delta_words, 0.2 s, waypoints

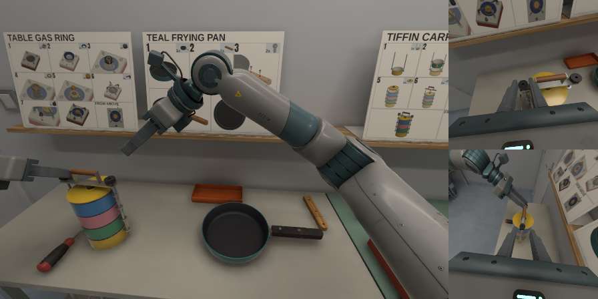R -218 204 402, -76 64 9, 12 0 99, 36. L -454 308 430, 10 64 76, 99 0 -14, 31. Base. Head 5 28. Camera 561, 0 47 88, 100 0 0

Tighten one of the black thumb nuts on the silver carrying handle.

R near 1 L left 6 up 24 near 29 tipaway 0 B500500500
